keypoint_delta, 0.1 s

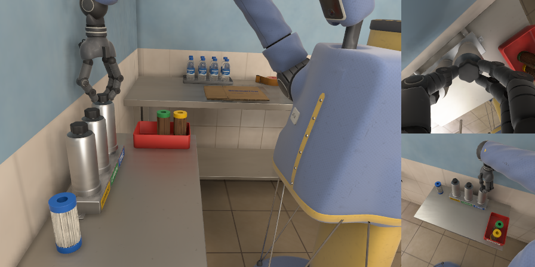R -305 266 929, 0 100 0, 63 0 78, 29, tips 0 -27 176, 15 25 177, -15 24 177. Base. Camera 511, 2 39 92, 100 -5 0

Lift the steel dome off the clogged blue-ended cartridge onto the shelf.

R501497499508501512490501489t500527489i500481494m500481493 B500500500
